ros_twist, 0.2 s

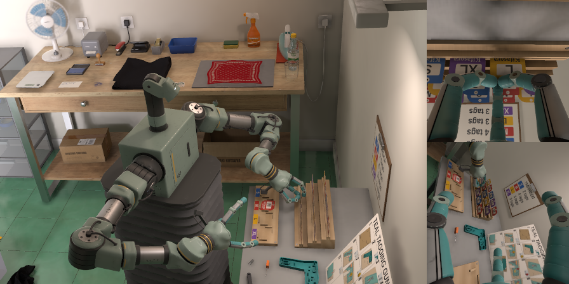R 403 -220 278, 31 93 -20, 89 -21 40, 142, tips 0 -82 147, 71 41 147, -71 41 147. L 491 217 60, 67 20 -71, -58 73 -35, 5, tips 0 9 133, 9 -5 133, -10 -6 147. Base. Camera 875 -1336 1383, -36 75 -55, 92 38 -8

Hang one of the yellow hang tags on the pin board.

right_twist: {linear: {x: 0.000, y: 0.000, z: 0.000}, angular: {x: 0.00, y: 0.00, z: 0.00}}
right_gripper: {position: 0.142}
right_thumb: {thumb_x: 0.000, thumb_y: 0.000, thumb_z: 0.000}
right_index: {index_x: 0.000, index_y: 0.000, index_z: 0.000}
right_middle: {middle_x: 0.000, middle_y: 0.000, middle_z: 0.000}
left_twist: {linear: {x: 0.001, y: 0.004, z: -0.025}, angular: {x: 0.00, y: 0.00, z: 0.00}}
left_gripper: {position: 0.005}
left_thumb: {thumb_x: 0.000, thumb_y: 0.000, thumb_z: 0.000}
left_index: {index_x: 0.000, index_y: 0.000, index_z: 0.000}
left_middle: {middle_x: 0.000, middle_y: 0.000, middle_z: 0.000}
cmd_vel: {linear: {x: 0.000, y: 0.000}, angular: {z: 0.00}}
